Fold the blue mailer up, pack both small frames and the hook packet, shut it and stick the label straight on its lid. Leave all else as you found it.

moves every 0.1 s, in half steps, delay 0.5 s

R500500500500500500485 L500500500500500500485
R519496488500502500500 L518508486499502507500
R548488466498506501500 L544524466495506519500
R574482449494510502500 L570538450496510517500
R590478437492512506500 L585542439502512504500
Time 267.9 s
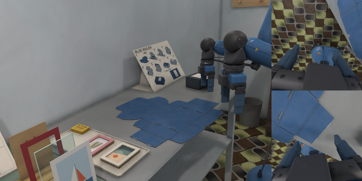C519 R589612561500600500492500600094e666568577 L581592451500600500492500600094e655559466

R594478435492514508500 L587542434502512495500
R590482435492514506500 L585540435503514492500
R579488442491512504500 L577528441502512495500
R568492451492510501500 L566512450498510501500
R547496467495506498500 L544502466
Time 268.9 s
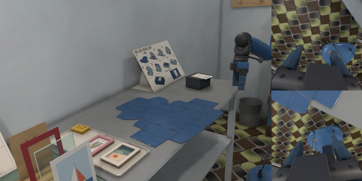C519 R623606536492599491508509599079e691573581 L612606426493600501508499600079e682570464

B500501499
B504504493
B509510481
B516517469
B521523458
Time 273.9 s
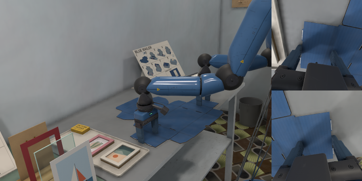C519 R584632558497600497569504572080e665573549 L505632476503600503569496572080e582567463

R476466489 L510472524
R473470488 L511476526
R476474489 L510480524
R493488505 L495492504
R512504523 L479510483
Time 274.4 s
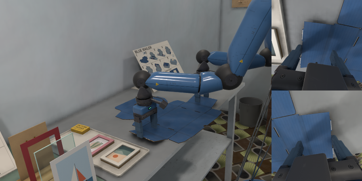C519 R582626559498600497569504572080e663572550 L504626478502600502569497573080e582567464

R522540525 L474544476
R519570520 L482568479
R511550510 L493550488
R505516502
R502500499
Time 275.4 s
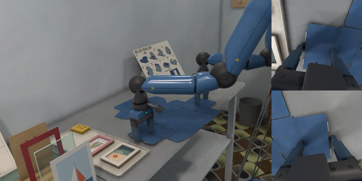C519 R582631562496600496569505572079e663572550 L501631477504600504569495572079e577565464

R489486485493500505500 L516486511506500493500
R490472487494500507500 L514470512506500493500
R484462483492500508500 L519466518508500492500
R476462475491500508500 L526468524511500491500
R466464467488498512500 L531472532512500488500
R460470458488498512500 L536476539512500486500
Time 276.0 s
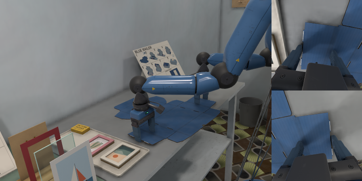C519 R581631561494600494569508572079e663572550 L502631478506600506569492572079e578566464

R457472455492500508500 L537474541
R453474453 L541478545
R458484453 L543488545
R463496459 L540496542
R479500476 L524500526
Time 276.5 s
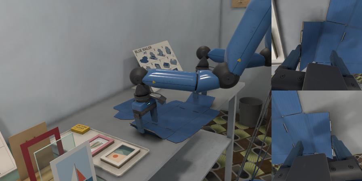C519 R578622557489599488568516571080e662572550 L507621482511599512568484572080e579566464

R492500491 L508502509
hold
hold
hold
hold
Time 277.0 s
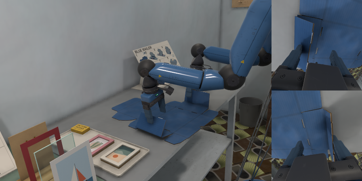C519 R567617545486598486568520571079e654571549 L517617493514598514567480571079e586568466

R497494497501500497500 L476492475499502503500
R497486499505500496500 L452484453495502504500
R509478516508500494500 L449478452492500508500
R517478534509500492500 L453478468491500508500
R489492544508500492500 L454490509492500508500
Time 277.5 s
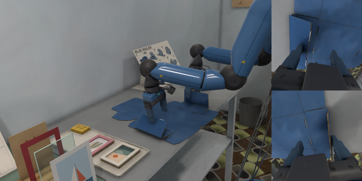C519 R566617544486598485568520571079e653571549 L518617494514598515567480571079e587569466

R450510550506500493500 L450508552493500505500
R419522555506500493500 L442522577493500505500
R409532557507500495500 L436532584494500507500
R428550540506500498500 L453552568496500506500
R454566520 L478570544497500503500
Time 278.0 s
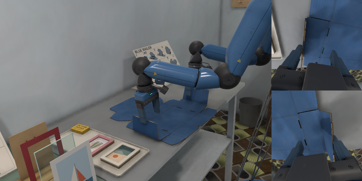C519 R567613547490599490568514572079e651570549 L508613485510599510569486571079e580566465

R478566505 L496568521
R494560496 L504556509
R498536494 L503534503
R498512496500500500500
hold
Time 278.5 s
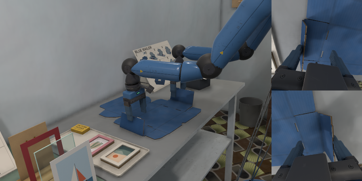C519 R549621561496600495569506572079e631561554 L493620503505600504569494572079e566558475

hold
R500496500508500492500
R504492505517500484500
R504498505514500487500 L504510500
R503508501 L504508500
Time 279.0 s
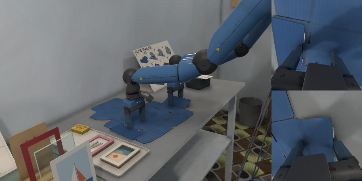C519 R547632562497600497569505572080e626559554 L492631506502600503569496572080e564555477

R509508501 L511508500
R522508501 L522508499
R539508500 L540508498
R552508499 L554508499
R565508498 L566508497
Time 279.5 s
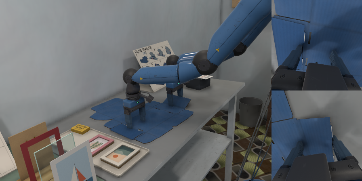C519 R547631563505600505569493572079e622556553 L492631506502600502569497572079e564556477

R573508497 L575508496
R577508497 L577508497
R578508499 L577510497
R572508500 L573508497
R565508498 L565508498
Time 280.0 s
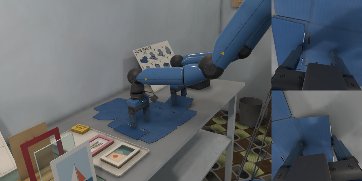C519 R553631563503600504569495572079e630561552 L499631506502600503569497572079e571561476

R552508499 L554508499
R539508500 L539508499
R524508500 L523508499
hold
hold
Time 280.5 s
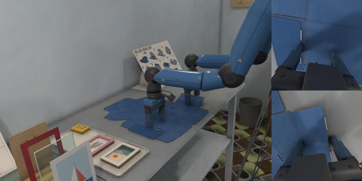C519 R572631562503600504569495572079e649569551 L517631505502600503570497572079e589569470

hold
R504508500 L505492502
R502508499 L506476504
L504458505
L503446507
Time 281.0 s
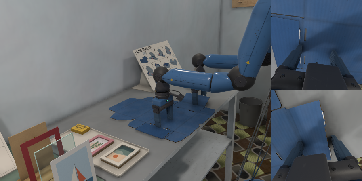C519 R580631562503600504569495572079e657571550 L525631505502600503569497572079e595571468

L500444511
R501502502501498497500 L496450515
R491468504500494500500 L468470522500498500500
R475434508496492502500 L439488531500496500500
R436434514493492505500 L415498535500494500500
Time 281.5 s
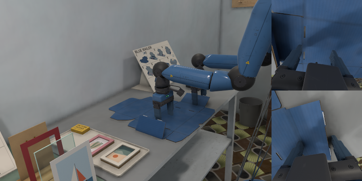C519 R579631562504600504569494572079e657571550 L526624506504600503569495572079e595571468

R399454519492494506500 L403504533500492500500
R381476521492498506500 L403518512
R379496517493500505500 L410534484500496500500
R401528508495500504500 L432550464
R429554498497500503500 L456556458
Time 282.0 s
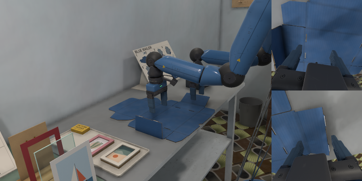C519 R575622563502600503566497575079e654571550 L517615512504600504568495573079e588568472

R462562492 L481554471
R488556492500500504500 L497548488
R500536496 L501530497
hold
hold
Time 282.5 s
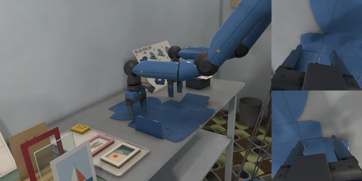C519 R546623567498600496565504576079e628560556 L494624510505600503565494576079e566557479

R500502500
hold
R496502495 L503502503
R491502493 L505502507
R489500490 L507500510
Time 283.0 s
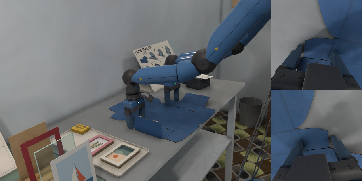C519 R542632566496600496565505576079e621555556 L493632508504600503565495576079e563555478

R489500490 L507500512
hold
hold
R493490494 L507492506
R493480494 L507480506
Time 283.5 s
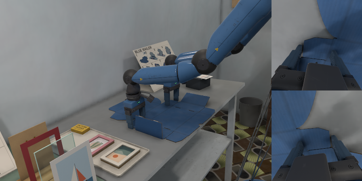C519 R541632565497600496565505576079e620555556 L493632509503600503564495576079e563555478

R492472491 L508474509
R493468488 L511472510
R489466485 L513470514
R486468482 L516472517
R482472479 L517474519
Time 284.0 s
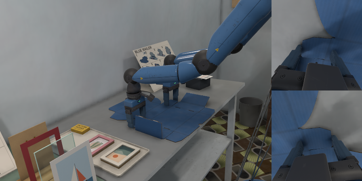C519 R541631565497600497565504576080e619554556 L493631509503600503564496576080e564556479

R486478482 L515480515
R500490500 L499494498
R515508520 L482510479
R523542527 L478540475
R518566521 L485566480
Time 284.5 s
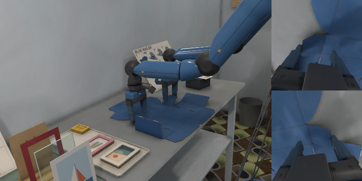C519 R539622563497600497565504576080e619554555 L495622511502600502564497576080e567557479

R511550510 L493550488
R503516503
R500500500
hold
hold
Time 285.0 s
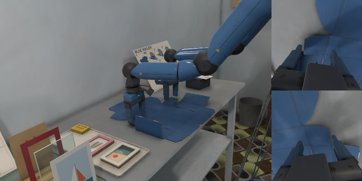C519 R541627566497600496565505576079e621555556 L493627508504600503565495576079e565556478

hold
R492502492496500502500 L507502510504500498500
R487500484493500505500 L514500518507500495500
R487484484491500508500 L513486516511500491500
R489470485488500512500 L513470514515500489500
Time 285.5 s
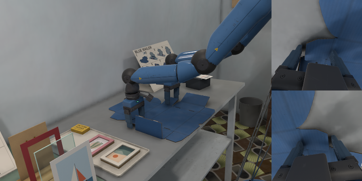C519 R542631566496600496565505576079e622555556 L492631508504600504565495576079e563555478

R486462482482498514500 L517462519516500487500
R482460477480498515500 L520462522517500484500
R477462473480500515500 L522464525519500483500
R474464470479500518500 L522464530521500482500
R474468470476500521500 L524468531524500481500
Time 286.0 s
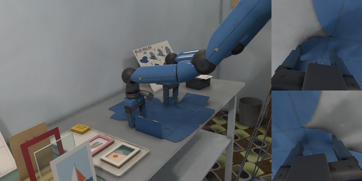C519 R540629564492599491565512575080e622556557 L494629510508599510564487576080e563555478

R476472469473500523500 L525472528527500477500
R479480472472500521500 L523478527527500477500
R481488476476500519500 L520486526526500480500
R479498476481500517500 L521498524520500485500
R479506476487500510500 L518506523513500490500
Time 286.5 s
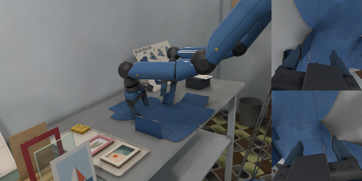C519 R534618557477594473560535572079e626558557 L500618517523594527560465572079e562555476

R482514479493500505500 L518514523
R485518480 L517518519501500497500
R491520484 L513520514
R493520490 L509520511
R495520493 L506520508
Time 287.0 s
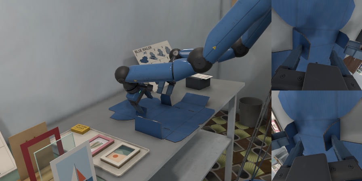C519 R528615550461580454552560561079e628560559 L506615524538580546552440561079e559552475

R496520495 L504520505
L503514501
R500504500
hold
hold
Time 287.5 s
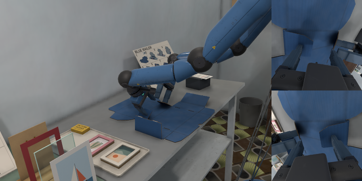C519 R525620546460579453551561560079e625558558 L510620528540579547551438560079e559552477

hold
R506484508 L492482491
R513466516 L482466479498500501500
R521464524508500492500 L476462474492500508500
R524466531516502487500 L476466469482500514500
